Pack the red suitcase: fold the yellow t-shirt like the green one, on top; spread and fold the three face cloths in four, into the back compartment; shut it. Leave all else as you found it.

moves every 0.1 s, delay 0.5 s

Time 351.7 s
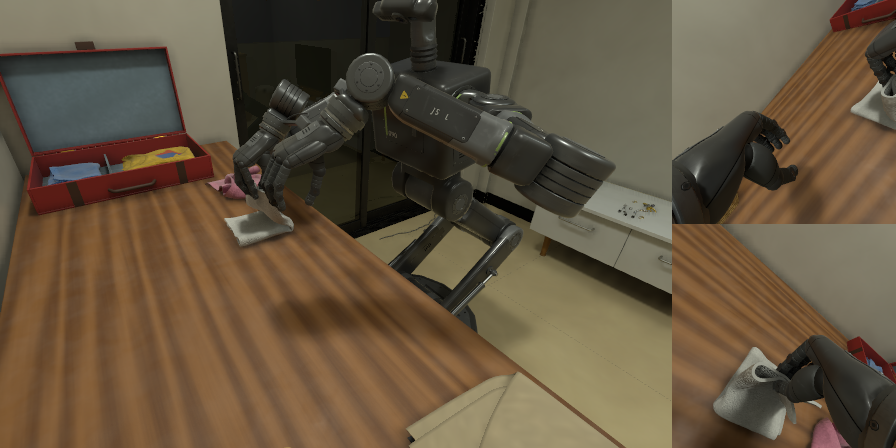C530 R454591445498600499416498446001t516536626i523552626m504552626r488547622l472549610e456585523 L483568390490599498597510521034t515478624i521429626m504429625r487428622l472426609e581549372

hold
hold
hold
R498501500502500497500
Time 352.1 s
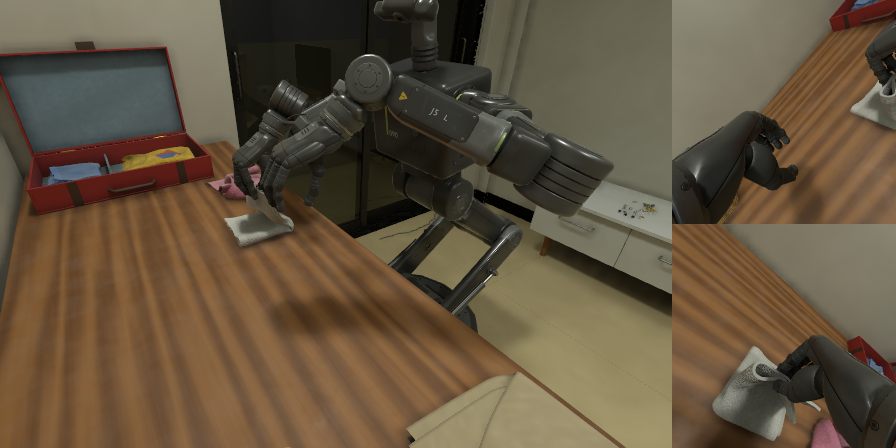C530 R453592445498600499416498446001t516536626i523552626m504552626r488547622l472549610e456585523 L482569390490600498597510521034t515478624i521429626m504429625r487428622l472426609e581550372

R495502499504500493500e497491498
R492504497506500489500e494484497
R490506497508500487500e493480496
R490509497509500486500e495481494
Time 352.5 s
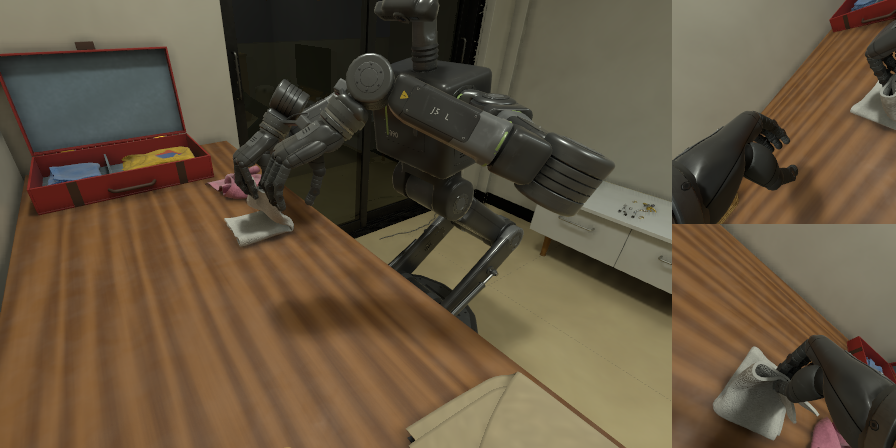C530 R453591445498600499416498446001t516536626i523552626m504552626r488547622l472549610e456585523 L482569390490599498597510521034t515478624i521429626m504429625r487428622l472426609e581550372

R490509497509501485500e496480493
R491510496509501485500e497481491
R491511496509500485500e498482490
R491512497509500486500e500483488
